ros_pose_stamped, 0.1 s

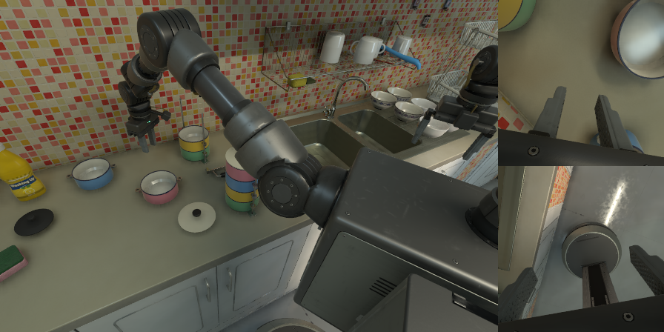R 456 -7 323, 0 0 -100, 0 -100 0, 110. L 194 826 119, 0 0 -100, -97 -23 0, 36. Base. Camera -256 186 678, 67 34 -66, 51 -86 7
right_pose: {position: {x: 0.4560, y: -0.0067, z: 0.3225}, orientation: {x: -1.000, y: 0.000, z: 0.000, w: 0.000}}
right_gripper: {position: 0.1100}
left_pose: {position: {x: 0.1939, y: 0.8259, z: 0.1193}, orientation: {x: -0.783, y: 0.622, z: -0.001, w: 0.000}}
left_gripper: {position: 0.0356}
base: {forward: 0.0000, left: 0.0000, turn_left: 0.000}

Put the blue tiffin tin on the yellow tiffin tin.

right_pose: {position: {x: 0.4569, y: -0.0070, z: 0.3218}, orientation: {x: -1.000, y: 0.000, z: 0.000, w: 0.000}}
left_pose: {position: {x: 0.1336, y: 0.8532, z: 0.1119}, orientation: {x: -0.846, y: 0.533, z: -0.001, w: 0.000}}
